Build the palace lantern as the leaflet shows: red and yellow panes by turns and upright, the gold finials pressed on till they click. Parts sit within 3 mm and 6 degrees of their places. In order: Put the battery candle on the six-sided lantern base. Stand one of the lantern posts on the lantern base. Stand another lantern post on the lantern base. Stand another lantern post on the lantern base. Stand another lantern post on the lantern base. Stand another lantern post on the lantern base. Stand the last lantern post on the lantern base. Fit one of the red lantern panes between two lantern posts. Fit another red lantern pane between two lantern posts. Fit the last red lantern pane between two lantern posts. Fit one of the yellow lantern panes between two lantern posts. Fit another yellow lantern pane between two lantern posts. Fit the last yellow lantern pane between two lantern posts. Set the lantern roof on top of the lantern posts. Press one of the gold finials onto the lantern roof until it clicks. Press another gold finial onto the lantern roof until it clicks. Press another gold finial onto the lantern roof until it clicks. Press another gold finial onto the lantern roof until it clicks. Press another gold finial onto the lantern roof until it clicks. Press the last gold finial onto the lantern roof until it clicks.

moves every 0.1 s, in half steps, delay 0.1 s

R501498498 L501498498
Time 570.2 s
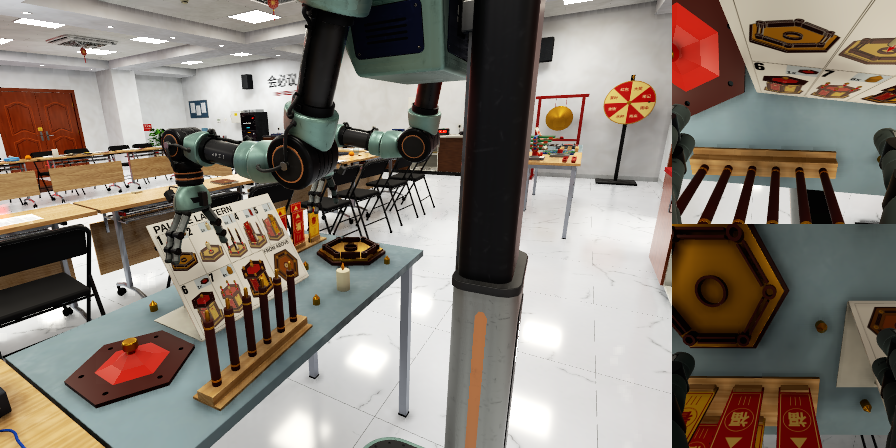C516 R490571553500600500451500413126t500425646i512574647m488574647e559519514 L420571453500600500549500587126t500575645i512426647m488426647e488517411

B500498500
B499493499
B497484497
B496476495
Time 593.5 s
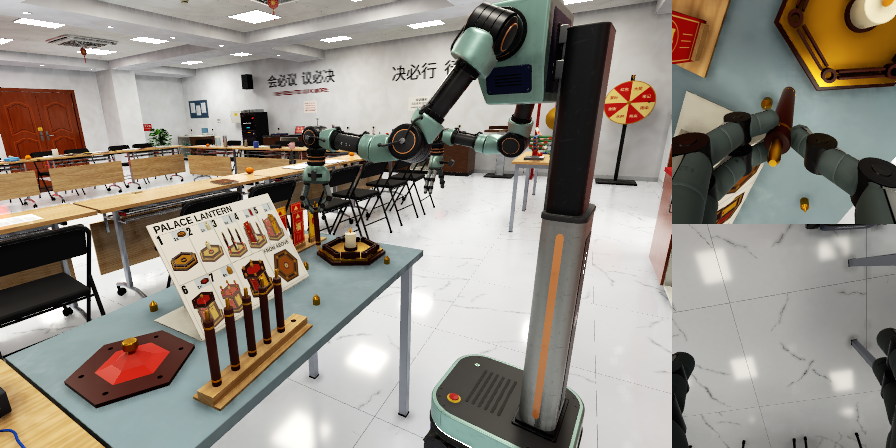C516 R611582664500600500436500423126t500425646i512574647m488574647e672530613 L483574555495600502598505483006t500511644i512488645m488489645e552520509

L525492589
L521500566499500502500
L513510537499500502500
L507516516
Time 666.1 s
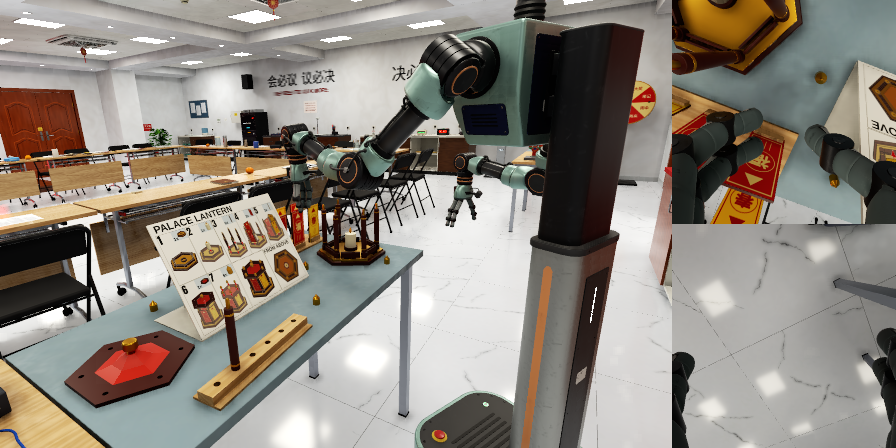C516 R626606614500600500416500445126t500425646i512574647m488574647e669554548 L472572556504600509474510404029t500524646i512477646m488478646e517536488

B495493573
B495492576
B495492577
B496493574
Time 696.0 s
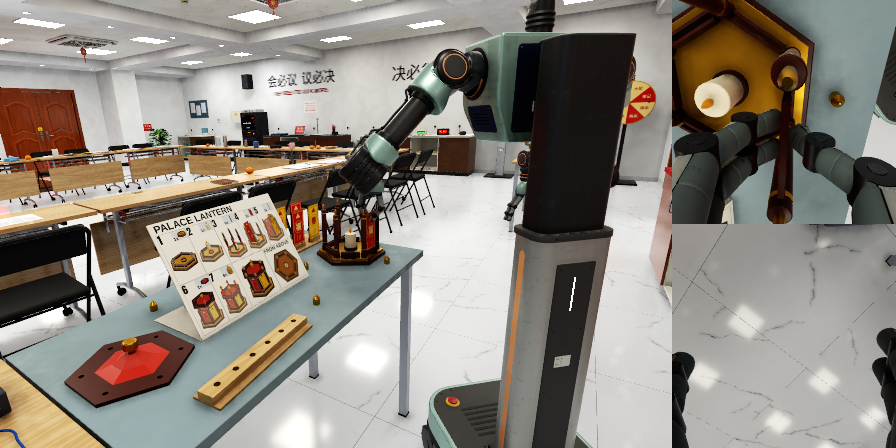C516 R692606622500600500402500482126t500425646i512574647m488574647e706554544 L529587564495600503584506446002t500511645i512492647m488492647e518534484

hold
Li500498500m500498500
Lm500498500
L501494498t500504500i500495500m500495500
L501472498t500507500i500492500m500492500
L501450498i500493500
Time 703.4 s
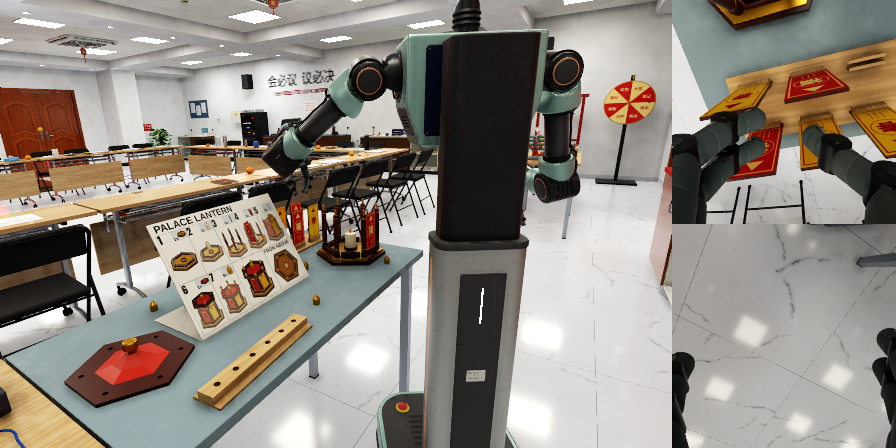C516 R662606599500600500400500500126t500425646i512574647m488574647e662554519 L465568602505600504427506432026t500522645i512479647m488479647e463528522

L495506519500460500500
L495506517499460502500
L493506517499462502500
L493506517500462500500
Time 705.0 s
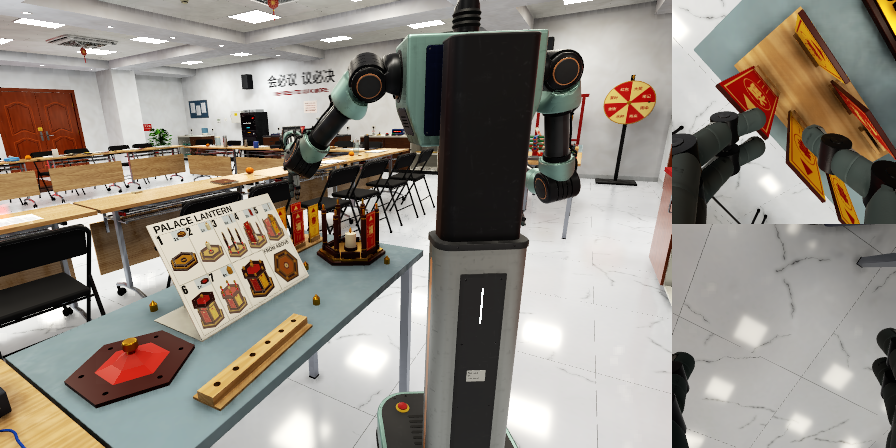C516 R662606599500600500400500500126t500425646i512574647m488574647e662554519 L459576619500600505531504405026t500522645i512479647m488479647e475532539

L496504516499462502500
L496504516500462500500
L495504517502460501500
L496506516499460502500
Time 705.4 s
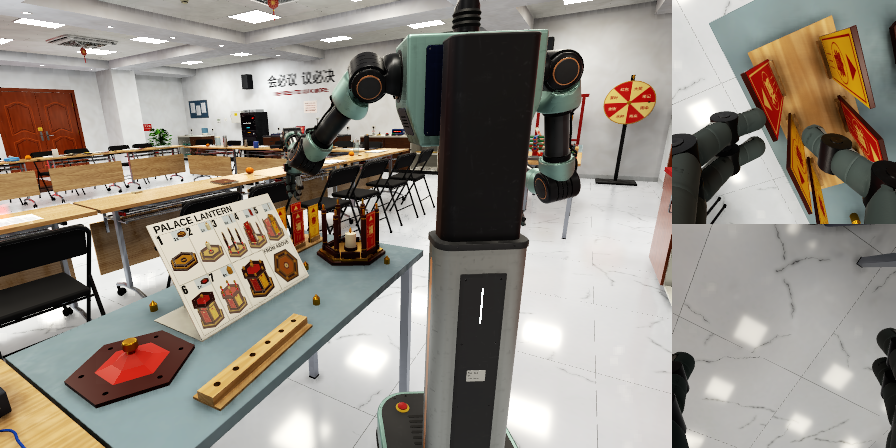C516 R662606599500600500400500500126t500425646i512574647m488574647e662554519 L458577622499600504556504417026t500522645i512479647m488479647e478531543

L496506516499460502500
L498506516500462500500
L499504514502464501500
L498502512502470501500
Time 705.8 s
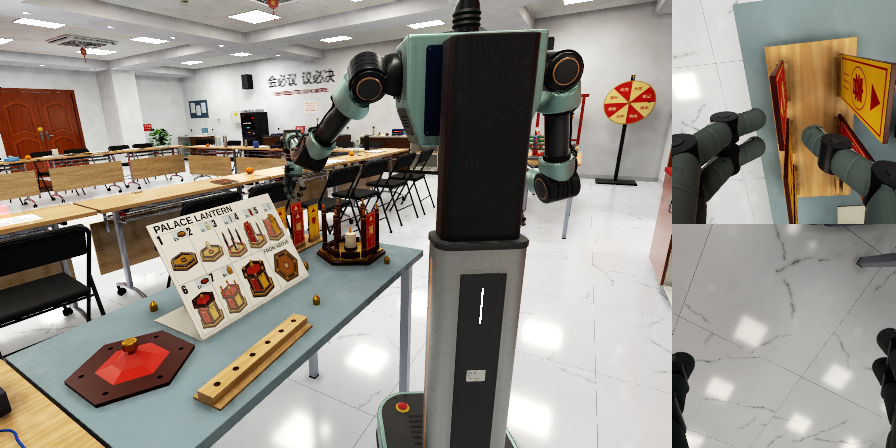C516 R662606599500600500400500500126t500425646i512574647m488574647e662554519 L457579626497600503576504436026t500522645i512479647m488479647e481529548

L500500506500480500500
L499498502500490500500
hold
hold
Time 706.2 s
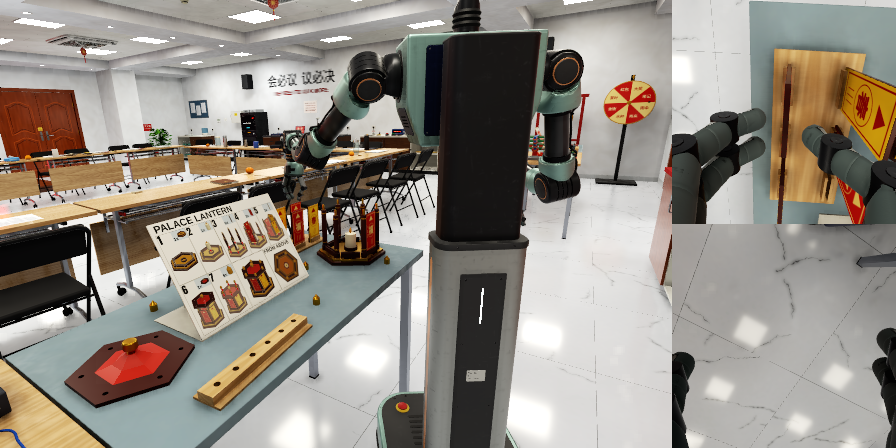C516 R662606599500600500400500500126t500425646i512574647m488574647e662554519 L456579628497600503584504446026t500522645i512479647m488479647e482528551

L501498498
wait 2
L501524496499500502500t500497500i500504500m500504500
L501550496t500496500i500505500m500505500
L501556496t500496500i500505500m500505500
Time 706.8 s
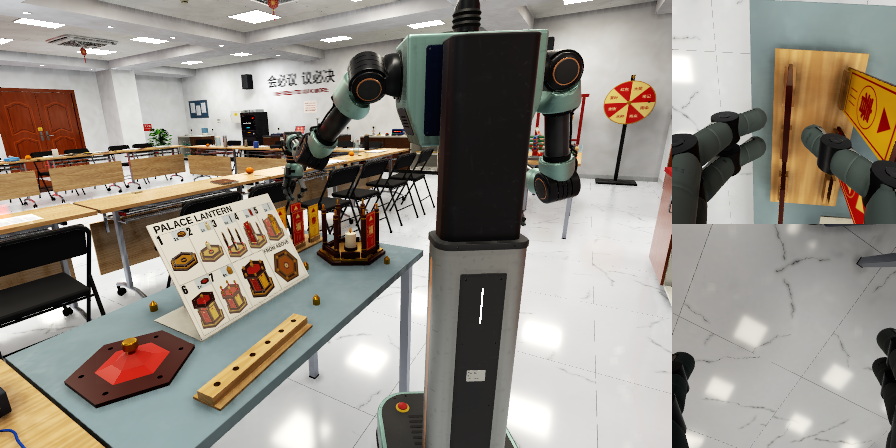C516 R662606598500600500400500500126t500425646i512574647m488574647e662554519 L456583628496600502584504446023t500521645i512481647m488480647e483528551

L501540498t500496500i500504500m500504500
L501522498t500497499i500503499m500503499
L501506496t500498500i500502500m500502500
Lt500497499i500504499m500503499
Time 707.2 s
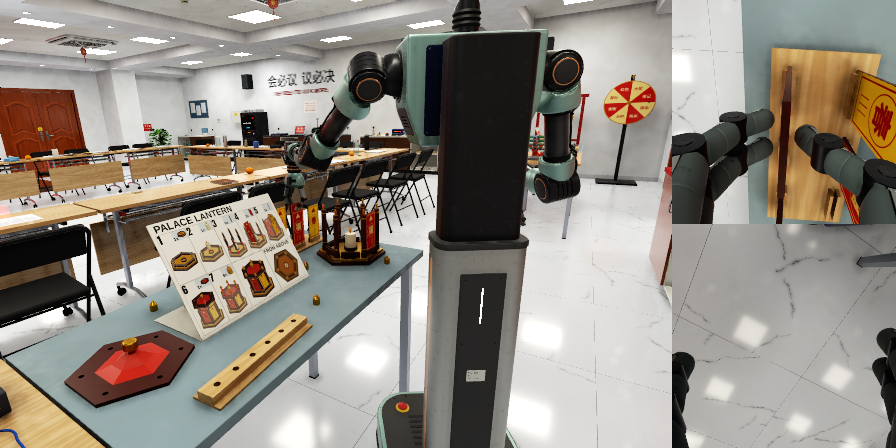C516 R662606599500600500400500500126t500425646i512574647m488574647e662554519 L456591628496600502584505446014t500516645i512485646m488485646e485529551

Lt500500501i500500501m500500501
Lt500496499i500503499m500503499
Lt500501501i500499501m500499501
L501498498500498500500t500496500i500505500m500505500
L501500498t500497501
Lt500496500i500505500m500505500
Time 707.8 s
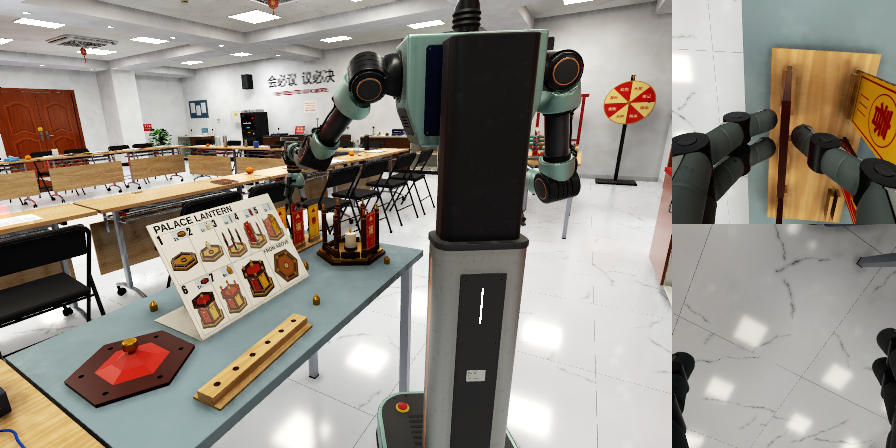C516 R662606599500600500400500500126t500425646i512574647m488574647e662554519 L456590628496600502584505446010t500514645i512487646m488487646e485529551

Lt500496500i500505500m500505500
Lt500500501i500505500m500505500
Lt500498499i500502499m500502499
L501488498t500492496i500505497m500505497
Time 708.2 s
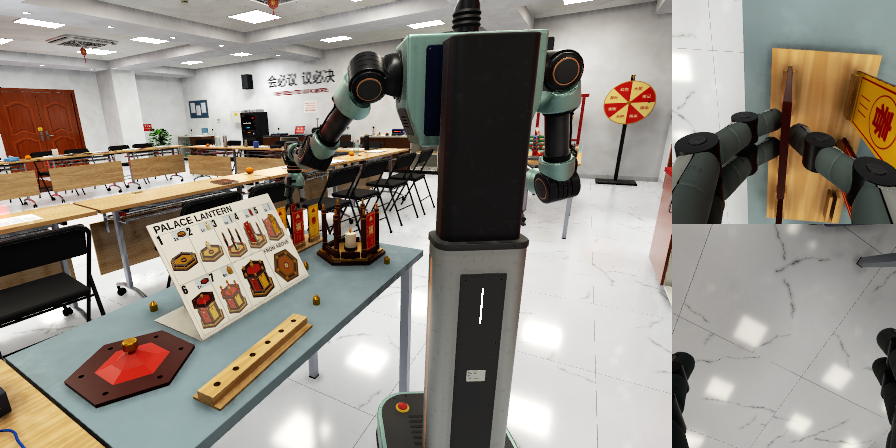C516 R662606599500600500400500500126t500425646i512574647m488574647e662554519 L456591628496600502584505446002t500511646i512492647m488492647e485529551

L501470498t500486493i500508496m500508496
L502456494t500486493i500510495m500509495
L503456486500496500500m500510496
L502462467500486500500
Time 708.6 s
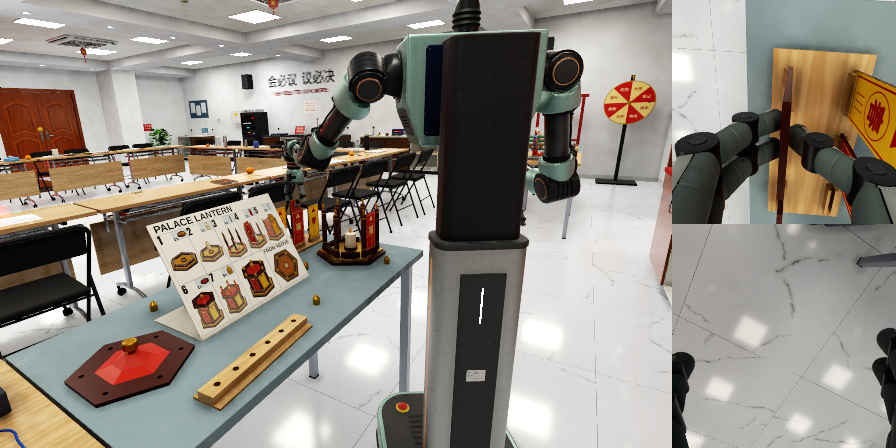C516 R662606599500600500400500500126t500425646i512574647m488574647e662554519 L456586628496600502584505446000t500510645i512493646m488492646e484529550

L500464440500474500500
L492470415499466502500
L482472403500462506500
L480476398496460509500
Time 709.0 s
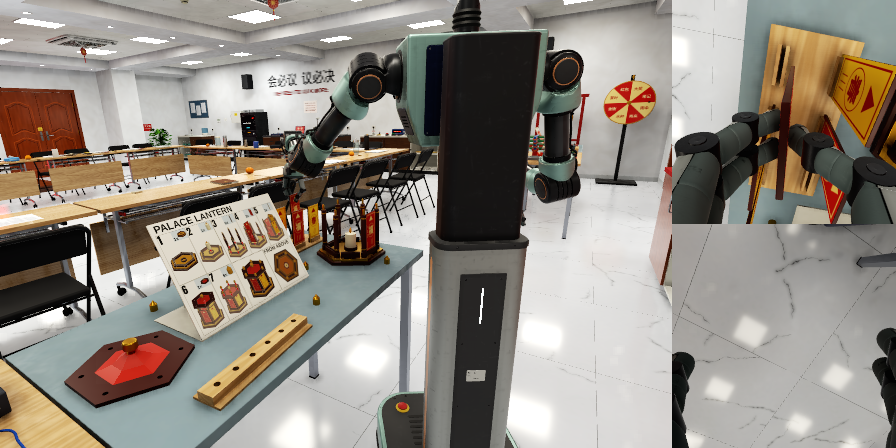C516 R662606599500600500400500500126t500425646i512574647m488574647e662554519 L456579617495600502592506460000t500510645i512493646m488492646e477533539

L483478395494460510500
L489480397493462512500
L494480401492464514500
L505484405490464513500
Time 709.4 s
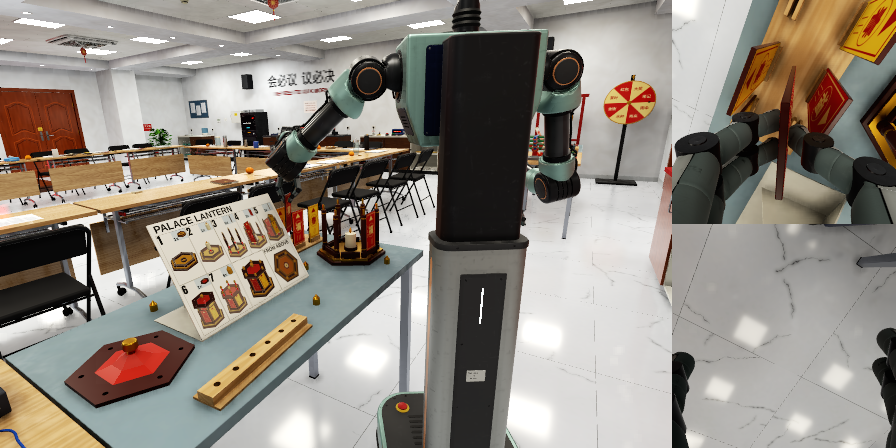C516 R662606598500600500400500500126t500425646i512574647m488574647e662554519 L453575597487599497598512486000t500510645i512493646m488492646e464530520

L518488410489466513500
L540496419493468508500
L565506431499470504500
L586514439504472500500
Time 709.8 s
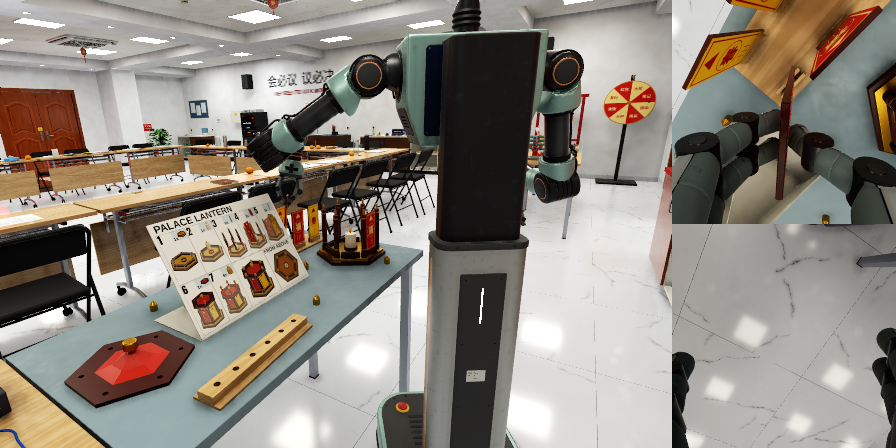C516 R662606598500600500400500500126t500425646i512574647m488574647e662554519 L456573578480597487597521509000t500510645i512493646m488492646e455521508

L597518443508472497500
L601520451511470494500
L600520459514468491500
L586516471514470491500
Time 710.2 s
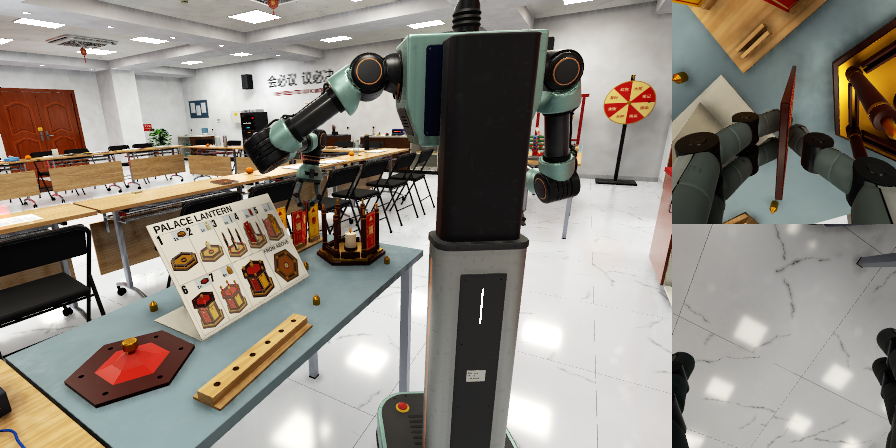C516 R662606599500600500400500500126t500425646i512574647m488574647e662554519 L475577567484598488594519529000t500510645i512493646m488492646e456523500

L562510483512478492500
L538504491508486495500
L514500497503494497500
hold
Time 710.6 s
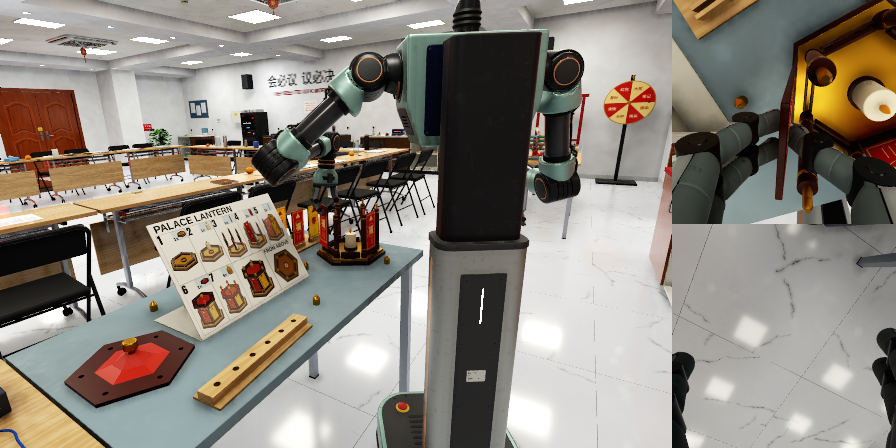C516 R662606598500600500400500500126t500425646i512574647m488574647e662554519 L489580563491599495588511545000t500510645i512493646m488492646e461529495

L500498500
L501498498
L504498500
L512500502
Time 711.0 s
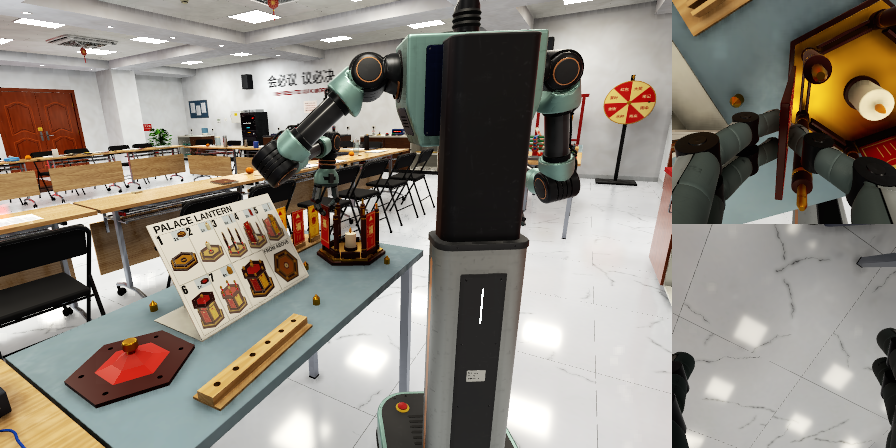C516 R662606599500600500400500500126t500425646i512574647m488574647e662554519 L489580564491600495588510546000t500510645i512493646m488492646e461530495

L517500507501500498500
L521502508
L515502506
L510508502500498500500
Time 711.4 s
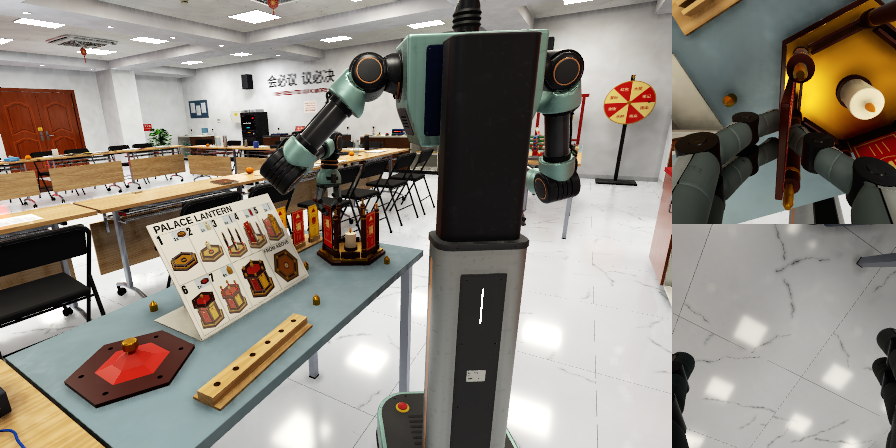C516 R662606598500600500400500500126t500425646i512574647m488574647e662554519 L492580565492600495588509546000t500510645i512493646m488492646e467536495

L503508499
L501508498
L499510497
L501514498
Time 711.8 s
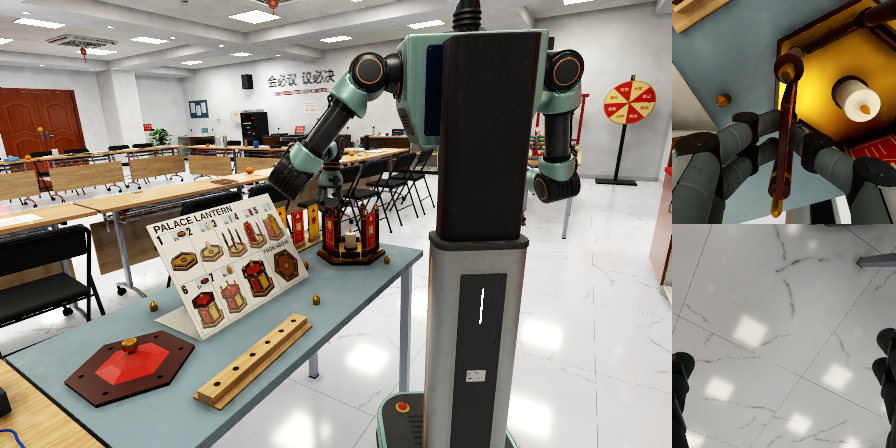C516 R662606599500600500400500500126t500425646i512574647m488574647e662554519 L493582566492600495588509547000t500510645i512493646m488492646e471539495

L501518498
L501522498
L501520498
hold
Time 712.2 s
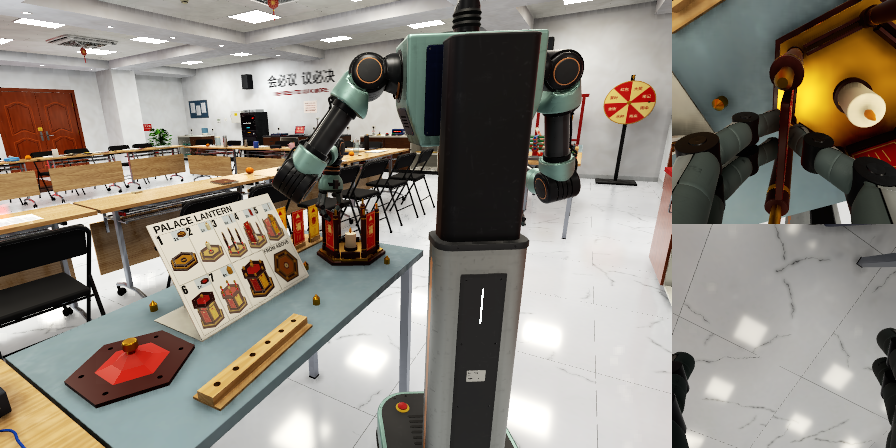C516 R662606599500600500400500500126t500425646i512574647m488574647e662554519 L493586566492600495588509547000t500510645i512493646m488492646e474541494

hold
L499500497
hold
Lt500494498i500505498m500505498
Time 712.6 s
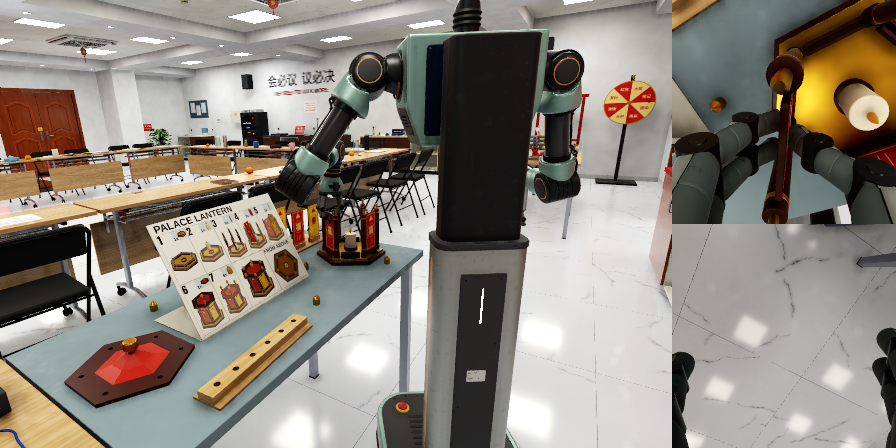C516 R662606598500600500400500500126t500425646i512574647m488574647e662554519 L494587566492600495588509547000t500509645i512493646m488492646e475542494

L501498498t500501500i500501500m500501500
Lt500502500i500499500m500498500
Lt500502500i500497500m500497500
hold
L499498497
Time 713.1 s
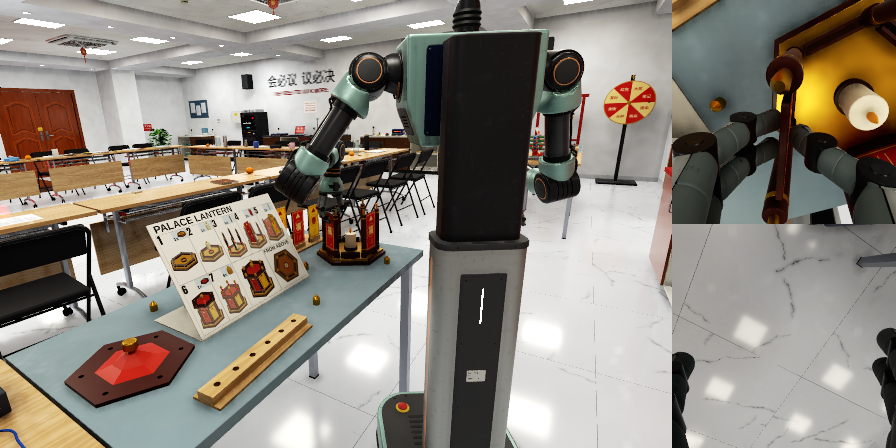C516 R662606599500600500400500500126t500425646i512574647m488574647e662554519 L494587566492600495588509547005t500512645i512491646m488490647e475542494

Li500498500m500498500
hold
Lt500501500
L501492498t500505500i500495500m500495500
L501472498t500508500i500493500m500493500
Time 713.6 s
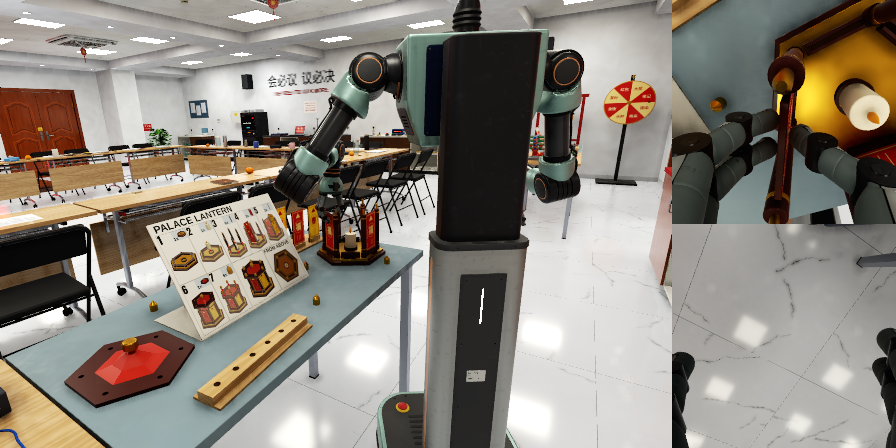C516 R662606599500600500400500500126t500425646i512574647m488574647e662554519 L493587566492600495588509547007t500512645i512488646m488488647e475542493

L501452498i500493500
L498442499500502500500
L492444503500504500500
L475446514497512501500
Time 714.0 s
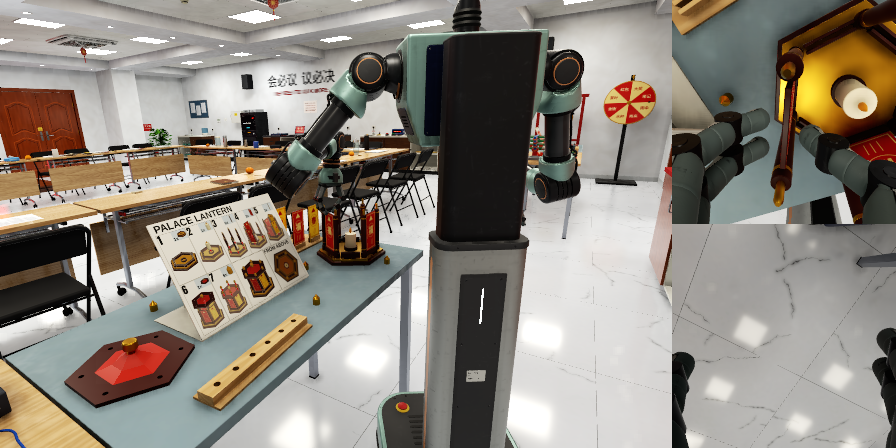C516 R662606598500600500400500500126t500425646i512574647m488574647e662554519 L493579566492600495588509546021t500520645i512482646m488482647e469538496

L458452525497520503500
L443462536497528503500
L437480542497530501500
L433506545500530500500
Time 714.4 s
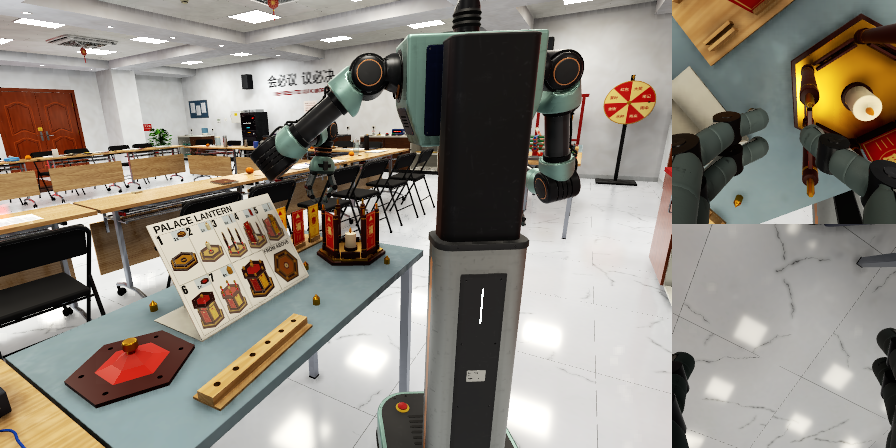C516 R662606599500600500400500500126t500425646i512574647m488574647e662554519 L484569572490599495594512532022t500520645i512481646m488481647e459527503

L435526546503528499500
L447532537503524497500
L464526527503516497500
L483514511503508499500
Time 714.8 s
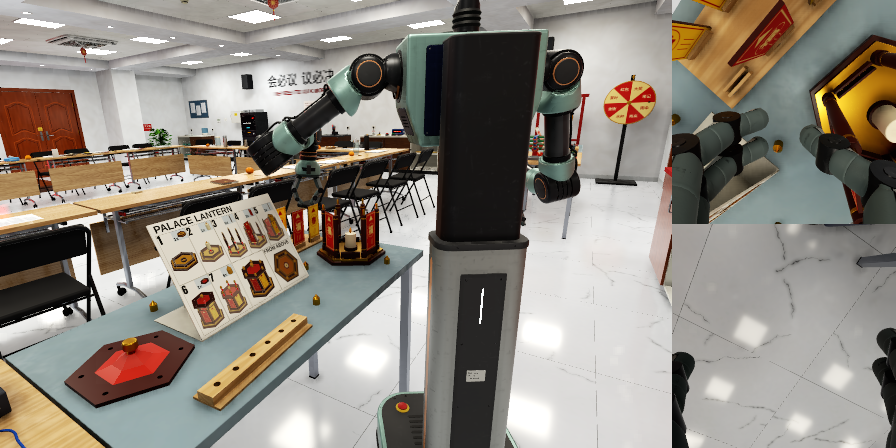C516 R662606599500600500400500500126t500425646i512574647m488574647e662554519 L472574580491600497599509514022t500520645i512481646m488481647e457524505

L495504502
hold
hold
R501498498
R501490498e499492502 L501490496e502496501
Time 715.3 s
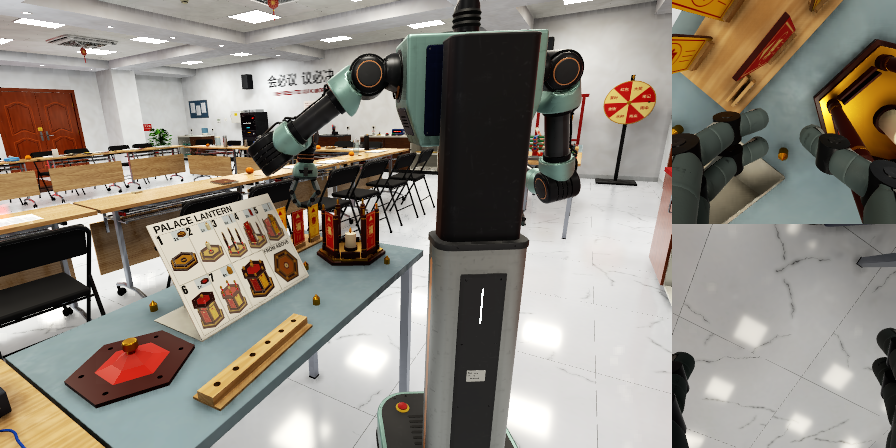C516 R662606598500600500400500500126t500425646i512574647m488574647e662554519 L470576582491600498599509512022t500520645i512481646m488481647e457524506

R501478498e499478502 L501478496e502482501
R501464498e499464502 L501462498e502466501
R501452498e499456502 L501450498e501458503
R501442498e501454503 L501440498e497448503
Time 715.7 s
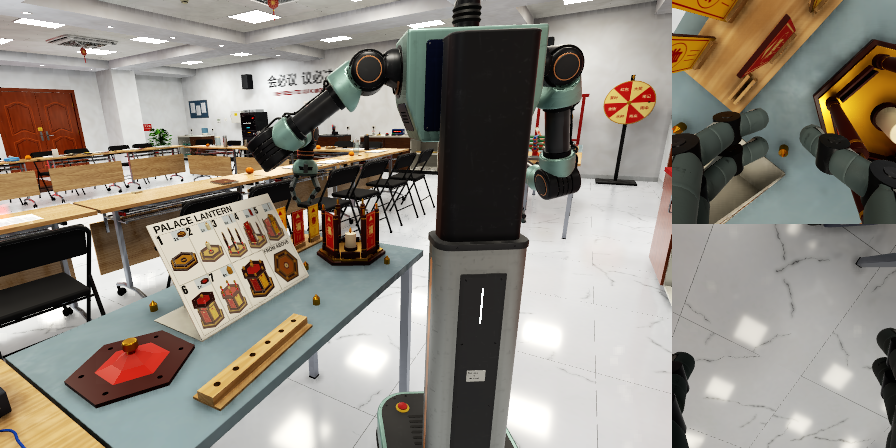C516 R662602599500600500400500500126t500425646i512574647m488574647e662550519 L470572582491600498599509512022t500520645i512481646m488481647e457520505

R503446499e501454503 L501446496e497452503
R503452499e501456503 L501452496e499456502
R501458498e499456502 L501456498e504460501
R501454498e499456502 L501452498e501458503
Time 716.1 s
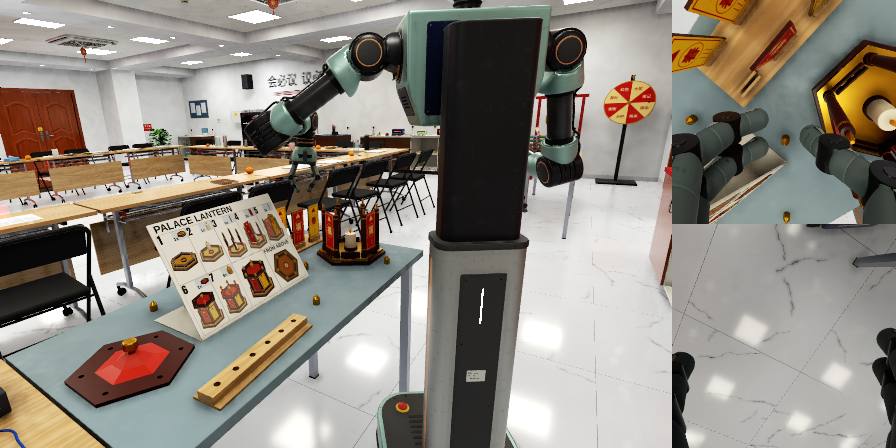C516 R662591598500600500400500500126t500425646i512574647m488574647e662541519 L470561581491600498599509512022t500520645i512481646m488481647e456510506

R501458498e499456502 L501456498e504462501
R501456498e499456502 L501456496e502460501
R501454498e499456502 L501454496e502458501
R501456498e499458502 L501456498e502460501
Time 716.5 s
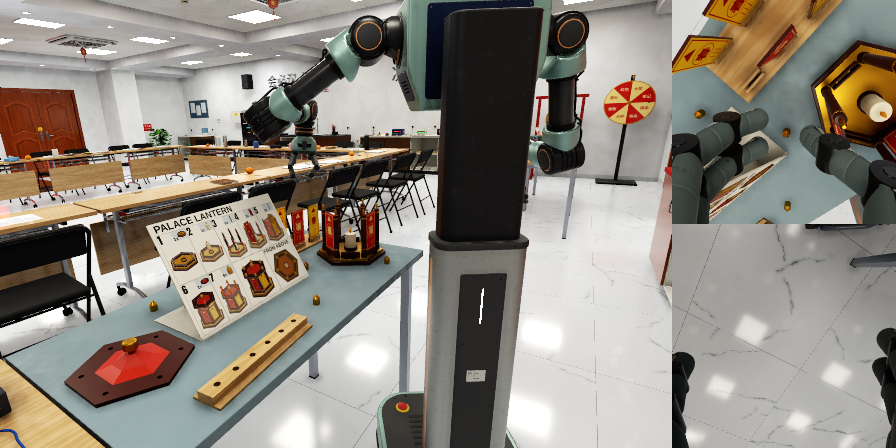C516 R662582599500600500400500500126t500425646i512574647m488574647e662532519 L470552582491600498599509512022t500520645i512481646m488481647e456501506

R501458498e499458502 L501458498e504462501
R501460498e499456502 L501458498e504462501
R501464498e497456501 L501464496e506466500
R501478496e498466499 L501476496e509478499
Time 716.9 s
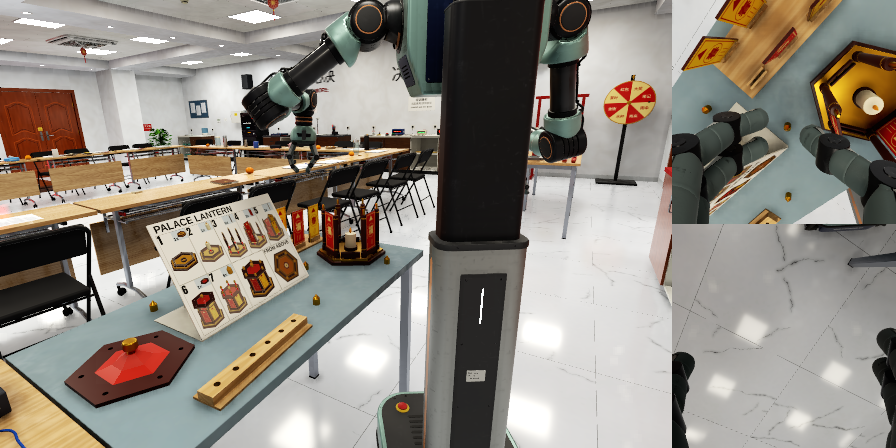C516 R662574599500600500400500500126t500425646i512574647m488574647e662523519 L470543582491600498599509512022t500520645i512481646m488481647e456492506

R501490496
hold
hold
hold
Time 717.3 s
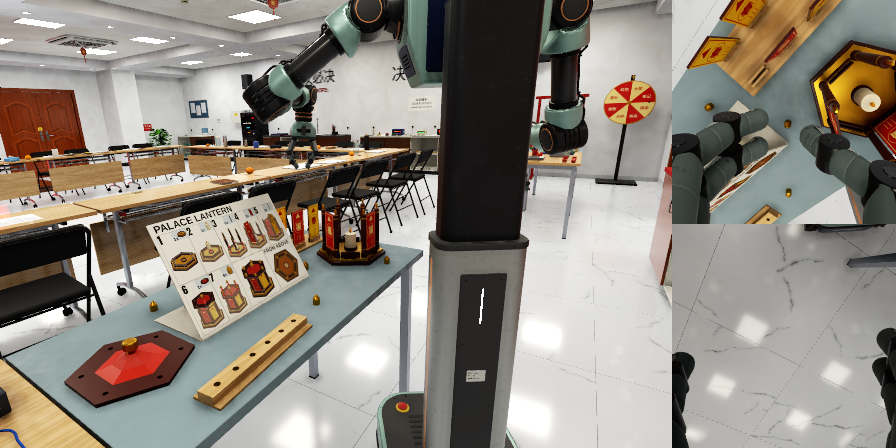C516 R662571598500600500400500500126t500425646i512574647m488574647e662519519 L470541581491600498599509512022t500520645i512481646m488481647e457489505

hold
B499502497
B495507484
R501498498 B489516466
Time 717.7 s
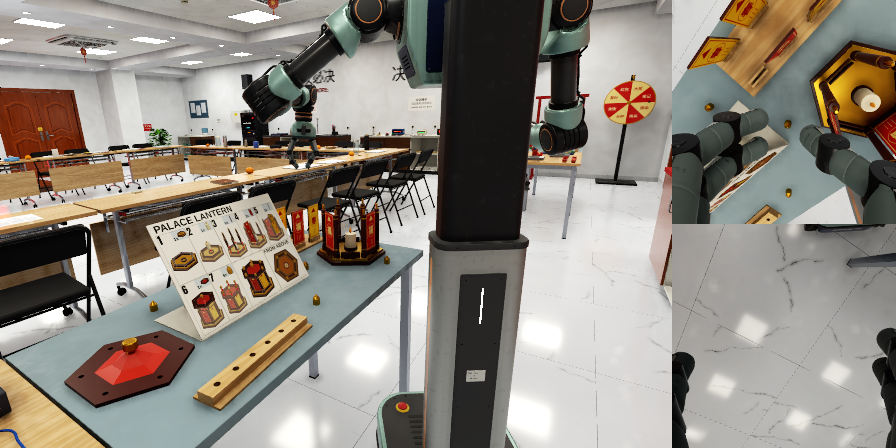C516 R662571598500600500400500500126t500425646i512574647m488574647e661519519 L470541582491600498599509512022t500520645i512481646m488481647e457489506

B485524451
B483527446
B485523453
B490514470
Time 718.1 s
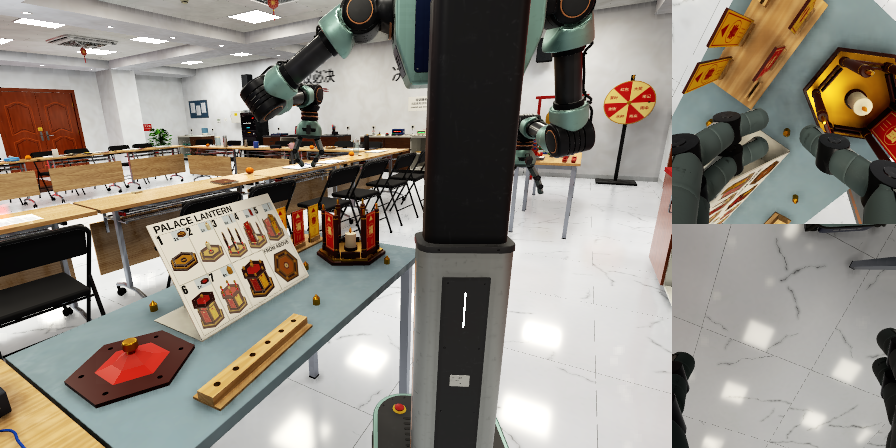C516 R667571583500600500401500512126t500425646i512574647m488574647e657519504 L475540589490600499600510500022t500520645i512481646m488481647e451488515

hold
hold
hold
hold
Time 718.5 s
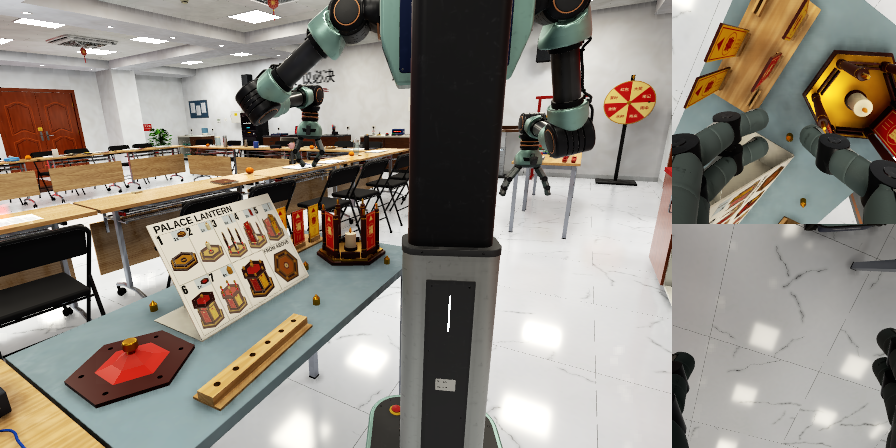C516 R667571575500600500401500517126t500425646i512574647m488574647e654519497 L476541592491600500599509495022t500520645i512481646m488481647e450489520

hold
hold
hold
hold
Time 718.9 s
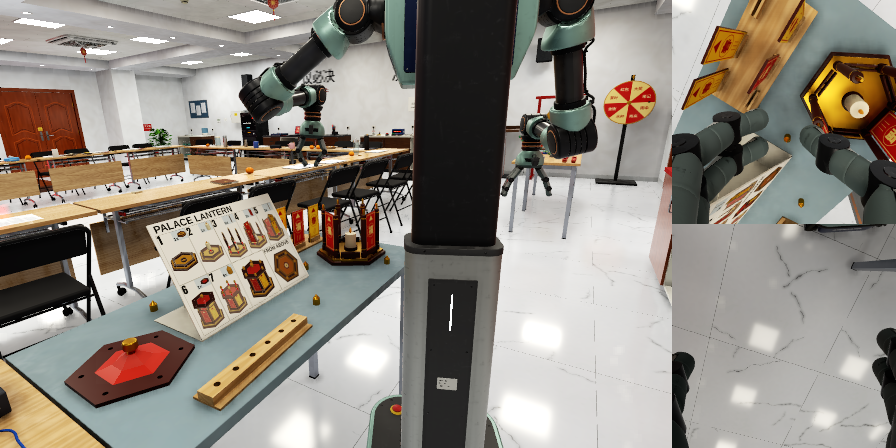C516 R668571576500600500401500517126t500425646i512574647m488574647e654519497 L477541592491600500599509495022t500520645i512481646m488481647e450489520

hold
hold
L494518500500508500500t500502500i500498500m500498500
L483542500499516497500
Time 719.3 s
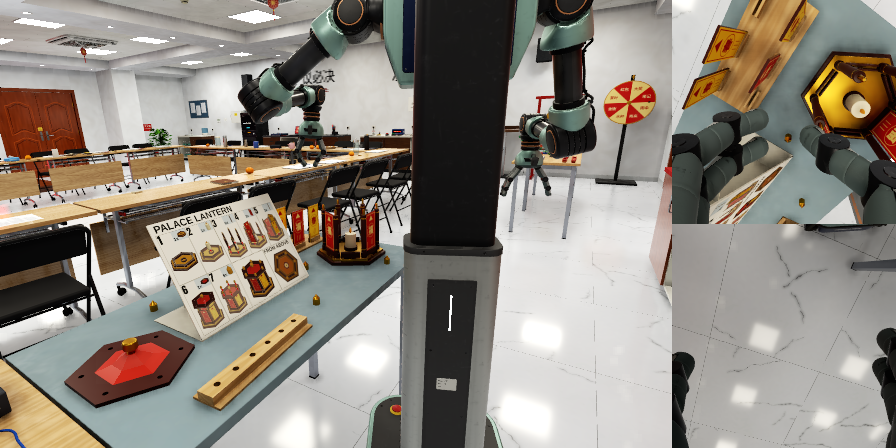C516 R668571576500600500401500517126t500425646i512574647m488574647e654519498 L476541592491600500599509495022t500520645i512481646m488481647e450489520

L471568502497526497500
L466584506500534496500
L463594507500538496500
L464594505501538496500
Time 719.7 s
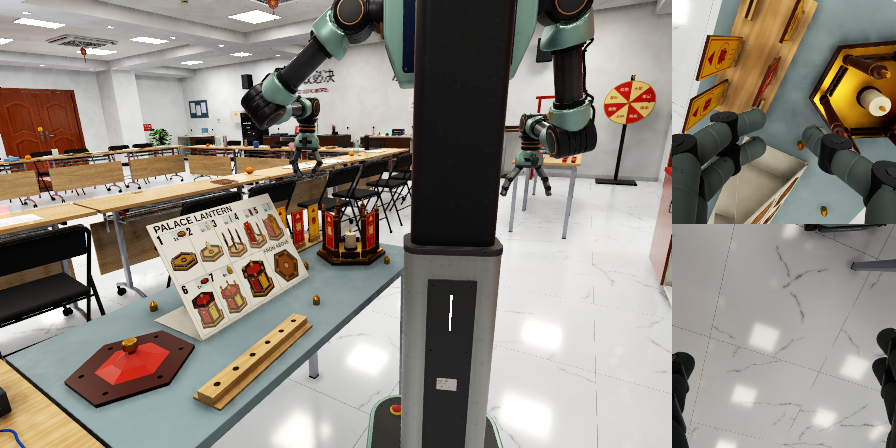C516 R668571576500600500401500517126t500425646i512574647m488574647e654519497 L472553593493600500597507478026t500522645i512479647m488479647e453493517

L466592504501538496500
L468586500501536498500
L477566499503528499500
L484544498502518501500
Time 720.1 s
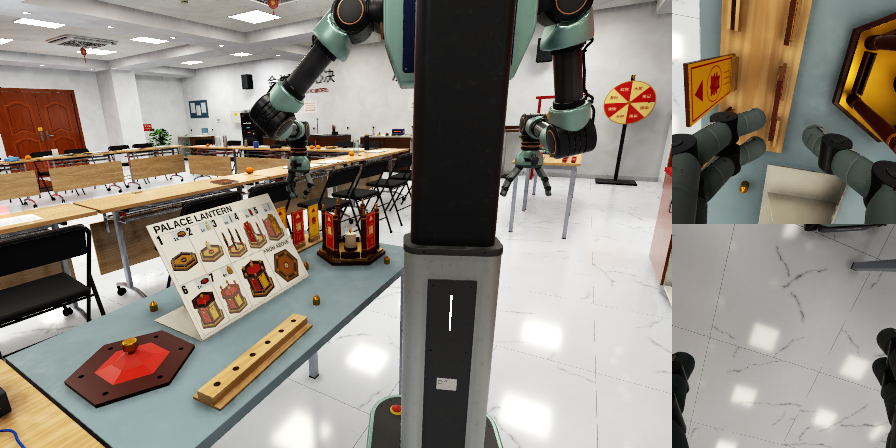C516 R668571576500600500401500517126t500425646i512574647m488574647e654519497 L464573595496600501588504454026t500522645i512479647m488479647e459500516

L492522499502510501500
L498506499
hold
hold
